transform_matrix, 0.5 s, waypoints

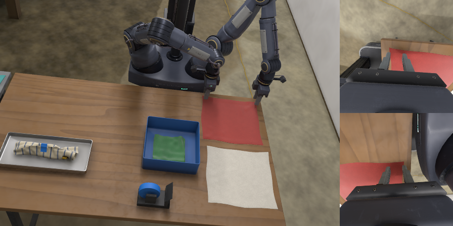R 238 165 38, 0 0 -100, -100 0 0, 33. L 238 421 37, 0 0 -100, 100 0 0, 33. Base. Camera 1533 -121 1248, -68 7 -73, -3 99 12
right matrix: 0.002 -1.000 0.003 0.238 -1.000 -0.002 -0.003 0.165 0.003 -0.003 -1.000 0.038; gripper: 0.033
left matrix: 0.000 1.000 0.000 0.238 1.000 0.000 -0.001 0.421 -0.001 0.000 -1.000 0.037; gripper: 0.033
base: 0.000 0.000 0.000

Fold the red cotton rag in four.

right matrix: 0.002 -1.000 0.003 0.238 -1.000 -0.002 -0.001 0.163 0.001 -0.003 -1.000 0.014
left matrix: -0.001 1.000 0.001 0.238 1.000 0.001 0.000 0.420 0.000 0.001 -1.000 0.013
base: 0.000 0.001 0.000
